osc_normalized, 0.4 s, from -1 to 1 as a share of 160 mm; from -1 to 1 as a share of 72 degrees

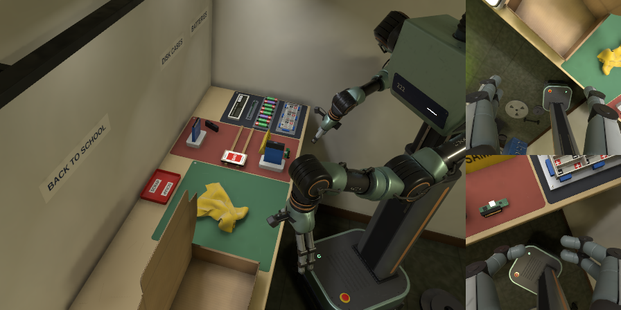R 172 -345 76, 11 -30 -95, -83 -55 8, 49, tips 0 -33 130, 12 32 131, -12 33 131. L 656 239 318, 0 0 -100, 0 -100 0, 126, tips 0 75 145, 12 -74 147, -12 -74 147. Base. Camera 1025 667 1090, -30 -67 -67, -93 36 6

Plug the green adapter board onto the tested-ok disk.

[0.000, -0.006, -0.001, -0.003, 0.000, 0.000, 0.22, 0.000, 0.000, 0.000, 0.000, 0.000, 0.000, 0.000, 0.000, 0.000, 0.001, -0.003, 0.000, -0.002, 0.000, 0.000, -1.00, 0.000, 0.000, 0.000, 0.000, 0.000, 0.000, 0.000, 0.000, 0.000, 0.054, -0.336, 0.120]
